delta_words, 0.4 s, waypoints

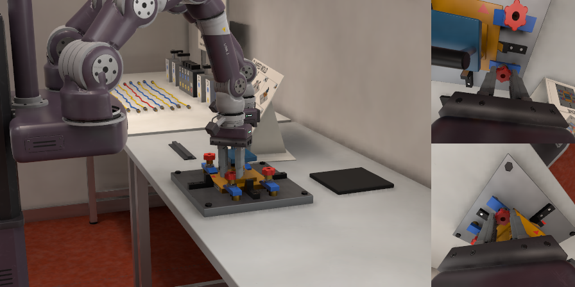R 33 508 1638, 1 100 0, -93 1 36, 31. L 69 505 1843, -1 100 -1, -31 0 95, 31. Base. Camera 592, 0 26 97, 100 1 0

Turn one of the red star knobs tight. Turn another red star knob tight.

R left 1 down 1 away 1 cw 53 close 30 L right 3 cw 53 tipright 1 close 31 B500500500
